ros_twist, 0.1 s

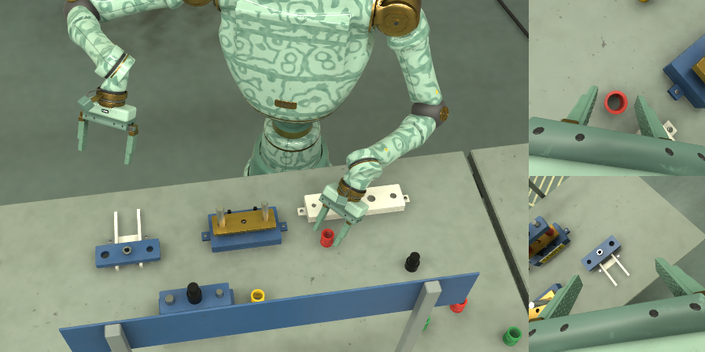R 454 -375 263, 56 -7 -82, -13 -99 0, 110. L 436 166 44, 50 -29 -82, -50 -87 0, 56. Base. Camera 1324 185 1528, -57 -12 -82, -20 98 0

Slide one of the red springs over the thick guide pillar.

right_twist: {linear: {x: 0.000, y: 0.000, z: 0.000}, angular: {x: 0.00, y: 0.00, z: 0.00}}
right_gripper: {position: 0.110}
left_twist: {linear: {x: -0.002, y: 0.003, z: -0.041}, angular: {x: 0.00, y: 0.00, z: 0.00}}
left_gripper: {position: 0.056}
cmd_vel: {linear: {x: 0.000, y: 0.000}, angular: {z: 0.00}}
